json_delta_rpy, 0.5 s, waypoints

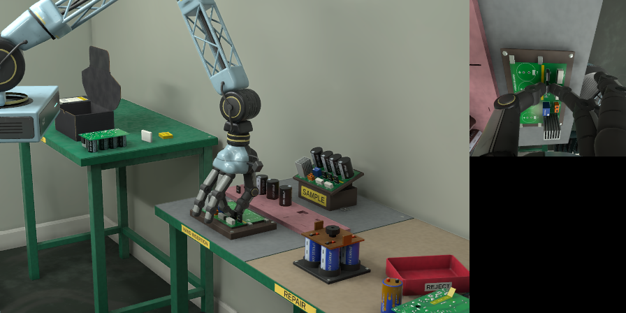R 665 -102 54, -6 -4 -100, -88 -47 7, 2, tips 0 -14 175, 30 95 176, 0 11 179, -30 96 176. Base. Camera 536 -2034 748, 6 96 -27, 100 -7 0

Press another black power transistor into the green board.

{"arm": {"position": {"x": 12.1, "y": 10.9, "z": 27.8}, "rotation": {"roll": 0.5, "pitch": -0.1, "yaw": 2.9}, "grip": 0.08, "thumb": {"thumb_x": 0.0, "thumb_y": -4.6, "thumb_z": -0.9}, "index": {"index_x": 0.0, "index_y": 14.6, "index_z": -8.1}, "middle": {"middle_x": 0.0, "middle_y": 4.3, "middle_z": -0.9}, "ring": {"ring_x": 0.0, "ring_y": 12.6, "ring_z": -7.1}}}
